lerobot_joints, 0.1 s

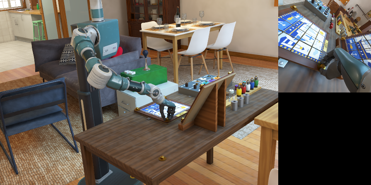R joints 64 33 -103 91 66 -28 -2, 481 22 818, 0 0 -100, 37 93 0, 14, tips 15 30 124, 24 59 125, 5 58 125, -10 43 56, -22 42 51. Torso joints 792. Base. Camera 1354 -1438 1605, -55 76 -34, 82 56 -7
{"j1.pos": 63.8, "j2.pos": 32.9, "j3.pos": -103.0, "j4.pos": 91.4, "j5.pos": 66.4, "j6.pos": -27.9, "j7.pos": -2.3, "grip.pos": 14, "thumb_x.pos": 15.1, "thumb_y.pos": 30.1, "thumb_z.pos": 124.2, "index_x.pos": 24.0, "index_y.pos": 59.3, "index_z.pos": 125.5, "middle_x.pos": 5.4, "middle_y.pos": 58.5, "middle_z.pos": 125.2, "ring_x.pos": -10.2, "ring_y.pos": 42.7, "ring_z.pos": 56.0, "little_x.pos": -21.8, "little_y.pos": 41.6, "little_z.pos": 50.7, "t1.pos": 792.4, "forward.pos": 0.0, "left.pos": 0.0, "turn_left.pos": 0.0}

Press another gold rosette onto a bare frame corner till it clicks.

{"j1.pos": 64.1, "j2.pos": 33.0, "j3.pos": -102.9, "j4.pos": 91.8, "j5.pos": 66.4, "j6.pos": -28.2, "j7.pos": -2.1, "grip.pos": 26, "thumb_x.pos": 15.1, "thumb_y.pos": 23.2, "thumb_z.pos": 124.2, "index_x.pos": 24.0, "index_y.pos": 69.3, "index_z.pos": 125.5, "middle_x.pos": 5.4, "middle_y.pos": 69.5, "middle_z.pos": 125.2, "ring_x.pos": -10.2, "ring_y.pos": 42.7, "ring_z.pos": 59.0, "little_x.pos": -21.8, "little_y.pos": 40.6, "little_z.pos": 53.7, "t1.pos": 792.4, "forward.pos": 0.0, "left.pos": 0.0, "turn_left.pos": 0.0}
